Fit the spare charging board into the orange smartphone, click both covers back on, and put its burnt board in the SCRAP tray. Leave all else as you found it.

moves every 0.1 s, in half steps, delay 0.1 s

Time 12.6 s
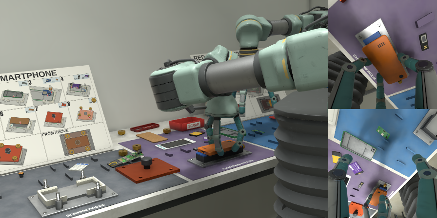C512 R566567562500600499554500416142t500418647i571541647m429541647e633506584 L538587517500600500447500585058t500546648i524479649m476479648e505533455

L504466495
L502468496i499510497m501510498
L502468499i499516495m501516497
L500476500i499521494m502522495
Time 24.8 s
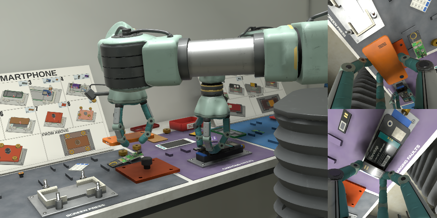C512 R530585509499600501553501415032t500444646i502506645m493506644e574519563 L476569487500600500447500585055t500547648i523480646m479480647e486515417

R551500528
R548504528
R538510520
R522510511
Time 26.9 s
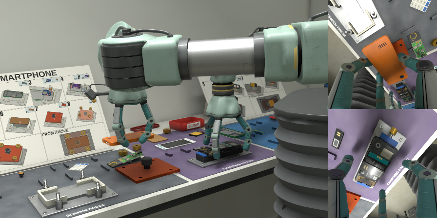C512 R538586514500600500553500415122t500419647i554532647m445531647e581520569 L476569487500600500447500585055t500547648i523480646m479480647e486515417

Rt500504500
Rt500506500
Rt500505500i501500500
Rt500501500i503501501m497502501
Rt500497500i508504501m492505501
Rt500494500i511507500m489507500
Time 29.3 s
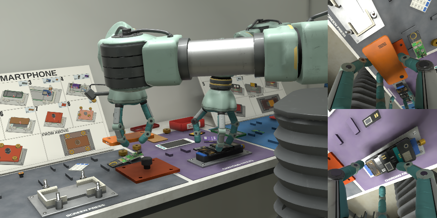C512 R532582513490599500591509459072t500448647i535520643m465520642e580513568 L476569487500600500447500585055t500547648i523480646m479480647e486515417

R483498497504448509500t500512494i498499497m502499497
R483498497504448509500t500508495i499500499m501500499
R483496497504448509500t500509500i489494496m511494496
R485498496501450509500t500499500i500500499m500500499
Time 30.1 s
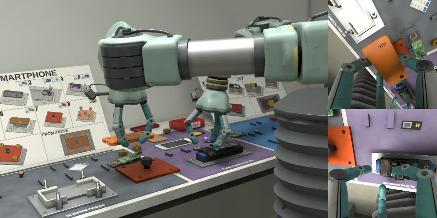C512 R526582512482598494597519512043t500469639i525514636m475514637e581511569 L476569487500600500447500585055t500547648i523480646m479480647e486515417

R485498496502450511500
R486500497501450509500
R487502499501454509500
R492502498500462507500
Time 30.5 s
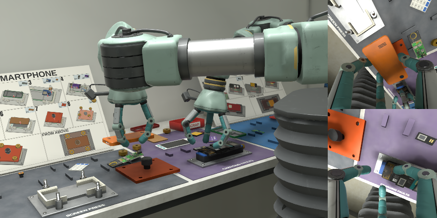C512 R524582512479597490590523538057t500463638i531518638m469518639e581511569 L476569487500600500447500585055t500547648i523480646m479480647e486515417

R494502499499472506500
R499502498499482503500
hold
hold
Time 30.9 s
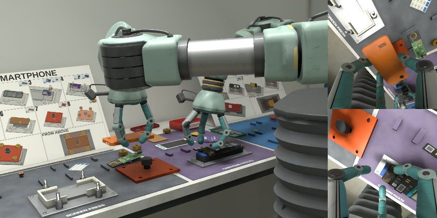C512 R523583511478597487582526551057t500463638i531518638m468519639e582511570 L476569487500600500447500585055t500547648i523480646m479480647e486515417

R502498499
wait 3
R503508501500502500500
R504518499e497512499
R504526499e498518501
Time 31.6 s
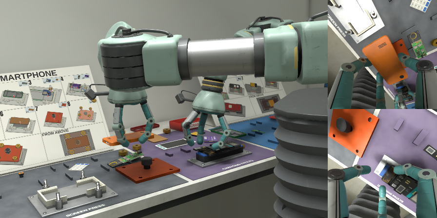C512 R522584512478597486582526552057t500463638i531518638m468519639e582512570 L476569487500600500447500585055t500547648i523480646m479480647e486515417

R503526501e497514499
R502518499
hold
R502504499
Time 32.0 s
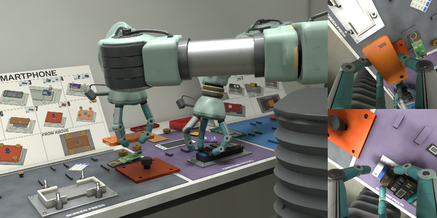C512 R523587512478597486582526551057t500463638i531518638m468518638e582513570 L476569487500600500447500585055t500547648i523480646m479480647e486516417

hold
Ri501501501
hold
R502504499t500502498i497498495m503498495
R502506499t500505494i496498495m504498495
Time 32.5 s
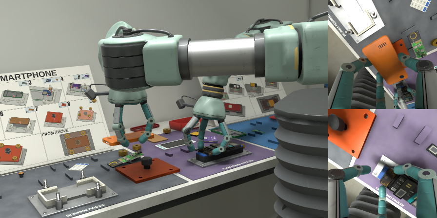C512 R523587512478597487582525551056t500464638i531518637m469518637e582513570 L476569487500600500447500585055t500547648i523480646m479480647e486516417

R502504499498500501500t500504498i497498499m503498499
R502500499t500503500i496498501m504498501
R503500498
hold
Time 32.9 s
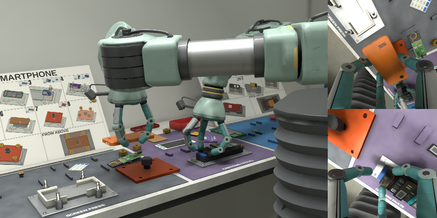C512 R523588512478597486582526551049t500468636i529515635m471516635e582514570 L476569487500600500447500585055t500547648i523480646m479480647e486516417

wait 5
R502498499
R502494499
R502488499
R501484497
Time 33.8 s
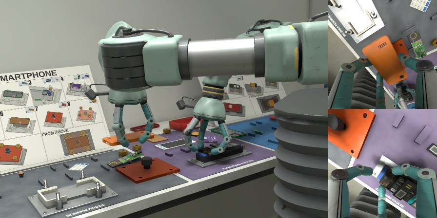C512 R523588512478597486582526551048t500469636i529515636m471515636e582514570 L476569487500600500447500585055t500547648i523480646m479480647e486516417

R501478497t500502498i495499497m505499497
R501474497m505498497
hold
R502486499
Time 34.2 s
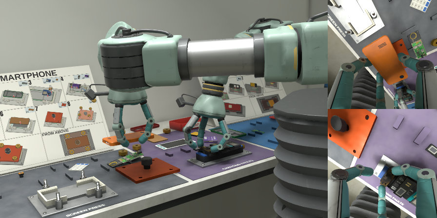C512 R523585512478597486582526551047t500470634i529515635m471515635e582512570 L476569487500600500447500585055t500547648i523480646m479480647e486515417

hold
hold
hold
R500482510500506500500t500497500i500502499m500502499
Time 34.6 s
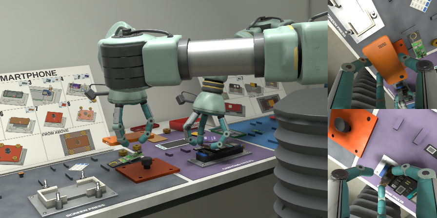C512 R523584512478597486582526551047t500471634i529515635m471514635e582511570 L476569487500600500447500585055t500547648i523480646m479480647e486515417

R497466524503514501500m500503499
R492446552504526502500t500497500i500502499m500503499
R488438578506534505500
R483448606508542504500i499501499m501501499
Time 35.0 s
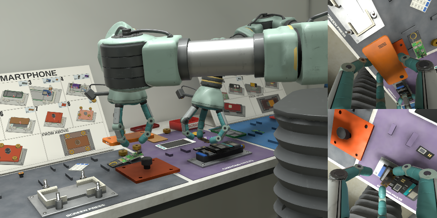C512 R521578518476597490587526543051t500467634i529517634m471517634e585508572 L476569487500600500447500585055t500547648i523480646m479480647e486515417

R480464626508544504500
R476480638509546503500
R477490642509546503500
R475494643509546503500m502499499
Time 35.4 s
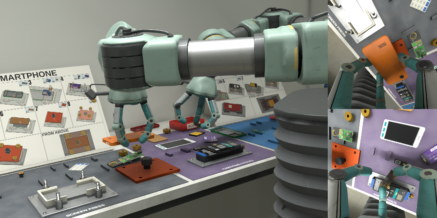C512 R518574538473596500594527523052t500467634i529518634m471518634e592505575 L476569487500600500447500585055t500547648i523480646m479480647e486516417

R475496643509546503500i498499500
R475496643509546503500
R475496643511544502500m502499500
R475498643511544502500
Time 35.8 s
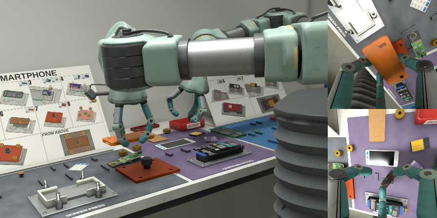C512 R514574560473596511596527501052t500467634i529517634m471517633e595505577 L476569487500600500447500585055t500547648i523480646m479480647e486516417

R475498643511544502500m502499500
R474498642509546503500
R475496643509546503500i497499500
R475496643511546505500
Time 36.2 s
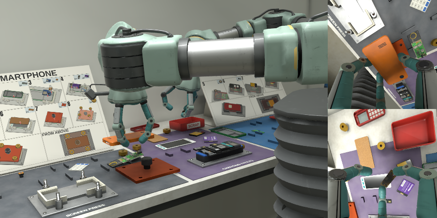C512 R509574583476595521594529479051t500467634i529517634m471517634e593506576 L476569487500600500447500585055t500547648i523480646m479480647e486515417

R474500642511544505500
R477520632511544502500i497499499m503499499
R484542618511544502500
R511548597510534500500
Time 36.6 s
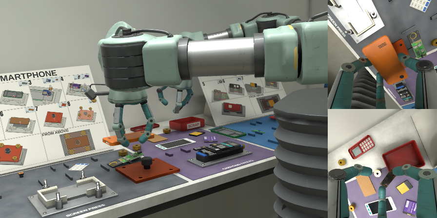C512 R506576604481593531586531460051t500467634i529516634m471516634e586510572 L476569487500600500447500585055t500547648i523480646m479480647e486515417

R536538577507524500500
R551520557i497499498
R553508541m504499499
R537502523
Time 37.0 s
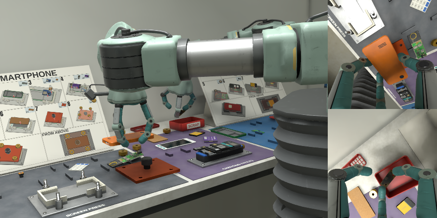C512 R511581615484592535581532452051t500467634i529516634m470516634e587514573 L476569487500600500447500585055t500547648i523480646m479480647e486515417

Ri497500499
Rm504500499
hold
hold
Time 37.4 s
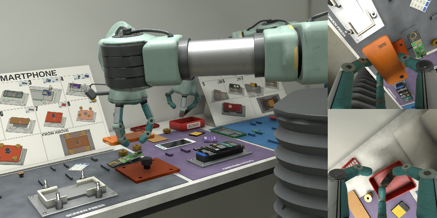C512 R513582617485592535581532452051t500467634i529516634m471516634e589514574 L476569487500600500447500585055t500547648i523480646m479480647e486515417

Rm504500499
Ri496500499
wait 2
Ri496500499
Rm505500499
R501494494
Ri495500499m505499499
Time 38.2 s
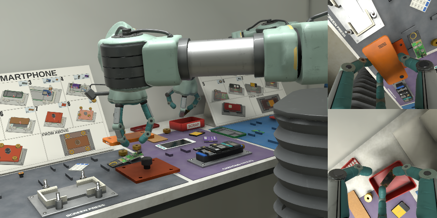C512 R513582617485592535581532452051t500467634i529516634m471517634e589514574 L476569487500600500447500585055t500547648i523480646m479480647e486515417

hold
hold
hold
Rm505499498
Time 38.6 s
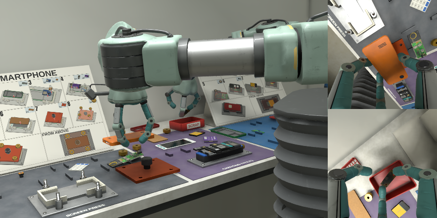C512 R513581617484592535581532452051t500467634i529517634m471517634e589513574 L476569487500600500447500585055t500547648i523480646m479480647e486515417

hold
hold
hold
hold
Ri494499498m505499498
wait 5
Rm505499497
R502500496
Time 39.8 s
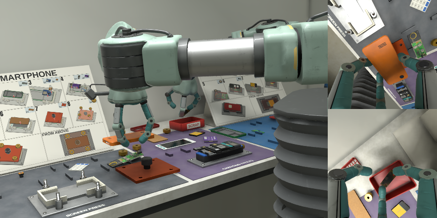C512 R513581617484592535581532452051t500467634i529517634m471516634e589513574 L476569487500600500447500585055t500547648i523480646m479480647e486515417

R502512496499498503500
R501524494
R501532497
R501534497i493499497
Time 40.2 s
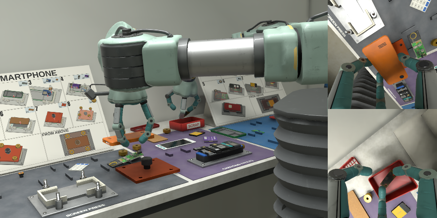C512 R513584616483592535582533452051t500467634i529517634m471516633e590515574 L476569487500600500447500585055t500547648i523480646m479480647e486515417

R501532497
R502528496m506499499
R502518496
Ri494499498
